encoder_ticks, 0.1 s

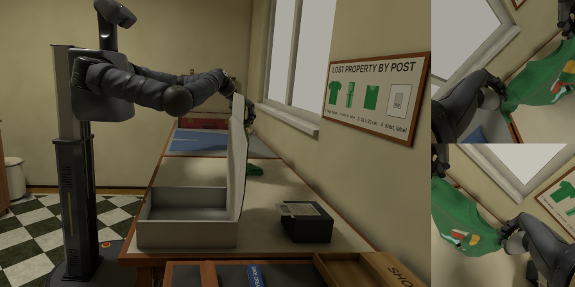R joints 77 22 -71 95 44 -79 55, 617 -13 256, 10 3 -99, 97 23 10, 0, tips 18 44 122, 22 60 126, 4 58 125, -13 53 122, -27 54 109. L joints 79 52 -74 109 51 -71 54, 602 206 258, 12 -1 -99, -99 8 -12, 0, tips 16 -46 122, 22 -59 126, 4 -56 124, -12 -51 121, -28 -53 110. Torso joints 689. Base. Camera 495 -1186 442, 0 97 -23, 100 1 5
2923,2300,1239,3130,2547,1145,2670,0,18,44,122,22,60,126,4,58,125,-13,53,122,-27,54,109,2947,2639,1202,3284,2631,1240,2663,0,16,-46,122,22,-59,126,4,-56,124,-12,-51,121,-28,-53,110,689,0,0,2048

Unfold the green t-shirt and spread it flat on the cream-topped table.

2933,2314,1251,3168,2543,1131,2681,1,18,63,112,20,42,119,4,49,121,-13,52,122,-27,54,109,2965,2652,1211,3317,2633,1226,2670,0,18,-64,112,20,-42,119,5,-50,122,-12,-51,121,-28,-53,110,690,0,0,2048
